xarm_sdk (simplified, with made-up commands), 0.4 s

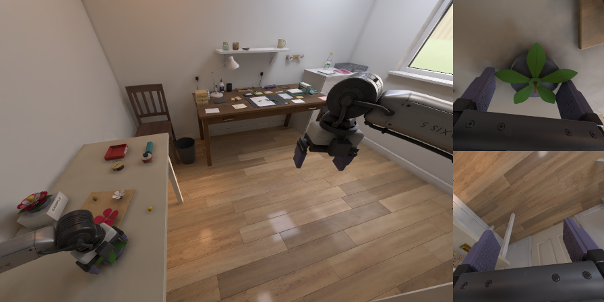R 555 -207 339, 0 0 -100, 0 -100 0, 94. L 385 415 28, 0 0 -100, 94 -33 0, 90. Base. Camera 245 8 612, 77 7 -63, 9 -100 0
right.set_servo_cartesian([554.6, -207.2, 339.1, -180.0, 0.0, 0.0])
right.set_gripper_position(850)
left.set_servo_cartesian([385.3, 415.4, 28.1, -179.9, 0.0, 70.4])
left.set_gripper_position(814)
base.move(0.0, 0.0, 0.0)

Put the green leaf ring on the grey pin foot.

left.set_servo_cartesian([385.6, 415.4, 28.2, -179.9, 0.0, 70.4])
left.set_gripper_position(850)
base.move(0.0, -0.1, 0.0)
